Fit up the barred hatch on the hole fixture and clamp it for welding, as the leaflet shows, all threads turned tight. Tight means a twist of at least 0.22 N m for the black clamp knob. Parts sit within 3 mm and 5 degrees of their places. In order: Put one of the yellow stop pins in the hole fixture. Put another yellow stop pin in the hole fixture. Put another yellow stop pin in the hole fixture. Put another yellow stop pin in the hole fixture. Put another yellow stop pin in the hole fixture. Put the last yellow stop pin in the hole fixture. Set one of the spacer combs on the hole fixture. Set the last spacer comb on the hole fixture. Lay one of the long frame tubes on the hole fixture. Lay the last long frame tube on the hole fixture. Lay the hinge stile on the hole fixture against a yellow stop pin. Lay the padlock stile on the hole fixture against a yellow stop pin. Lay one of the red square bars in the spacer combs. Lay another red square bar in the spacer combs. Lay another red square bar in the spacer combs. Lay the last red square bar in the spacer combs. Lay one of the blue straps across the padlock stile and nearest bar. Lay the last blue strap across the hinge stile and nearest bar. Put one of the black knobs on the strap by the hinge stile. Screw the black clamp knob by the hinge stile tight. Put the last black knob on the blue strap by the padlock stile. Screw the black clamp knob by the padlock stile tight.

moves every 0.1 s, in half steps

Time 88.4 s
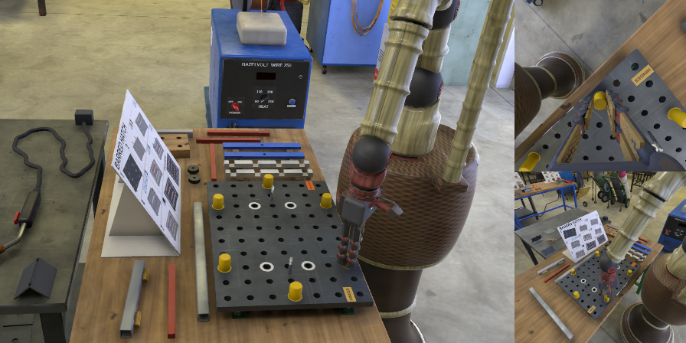C531 R573714511500600500444500417026e598557564

hold
R502498503
hold
R502494503
R502490503
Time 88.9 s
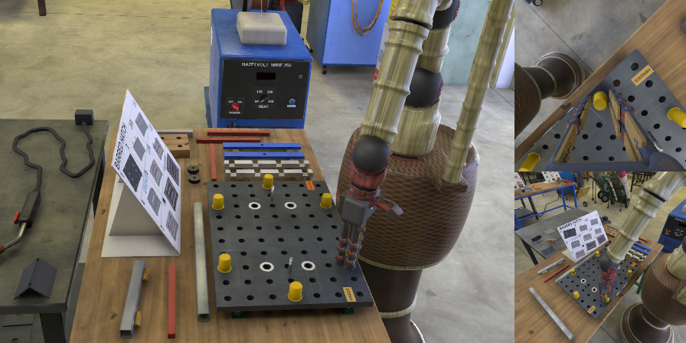C531 R573714511500600500444499417038e598557564

R502478503
R502460503
R494450516498496501500
R484454543500492500500
R471464570500488500497
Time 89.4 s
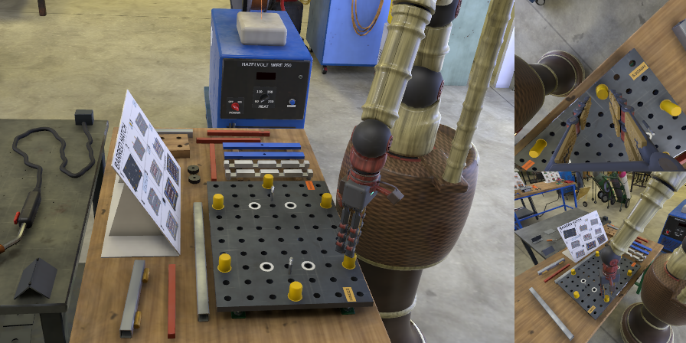C531 R571705515499600499447499415038e601552572

R463476590500484500500
R461486601502480499500
R459492602503480500500
R458496600503480500500
R459498602503480500500
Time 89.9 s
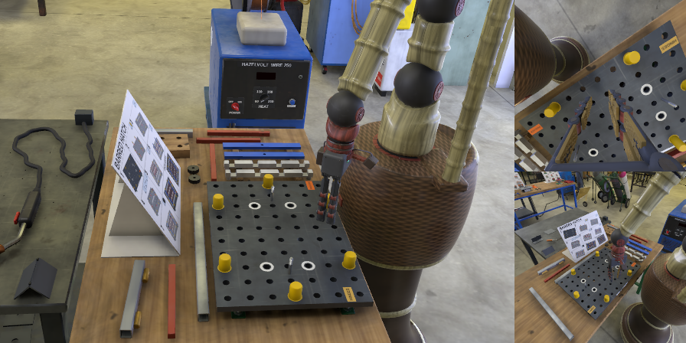C531 R560702541500600498462498407035e599547588

R459498605503480500500
R459498605503480500500
R458498603504480502500
R458498603502480503500
R458498603501480502500
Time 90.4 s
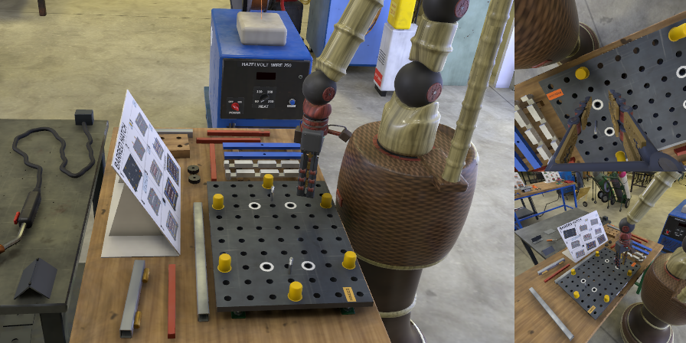C531 R547702569500600498480498402035e597545599

R458498603503482500500
R458498603504482502500
R458500603504480502500
R458502600504480502500
R459504598504480502500
